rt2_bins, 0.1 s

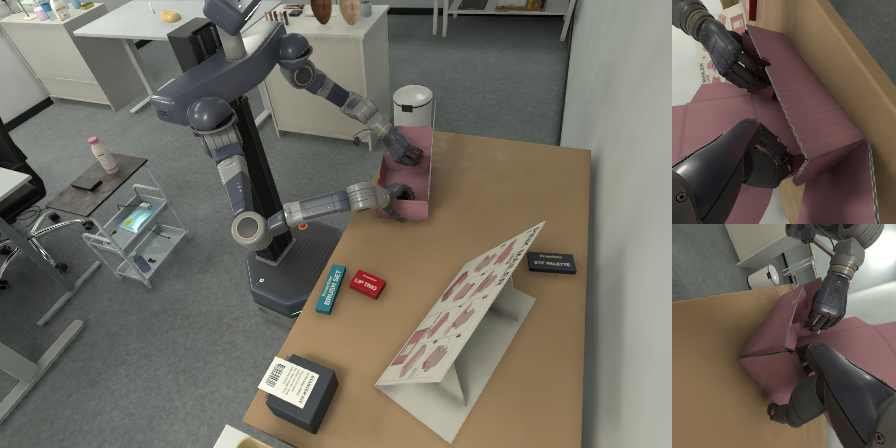R 565 -46 812, 46 23 -86, -29 95 10, 57, tips 15 15 125, 21 88 125, 4 85 126, -13 79 122, -28 75 109. L 526 165 839, 61 45 -65, -52 85 10, 0, tips 15 -40 124, 21 -53 126, 5 -52 124, -13 -46 121, -28 -49 109. Base. Camera 906 -851 1694, -41 55 -72, 87 48 -13

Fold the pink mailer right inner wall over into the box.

0 129 128 128 130 126 131 115 128 129 128 128 129 128 128 128 128 128 128 128 128 127 128 128 128 128 128 128 128 255 128 128 128 128 128 128 128 128 128 128 128 128 128 128 128 128 128 128
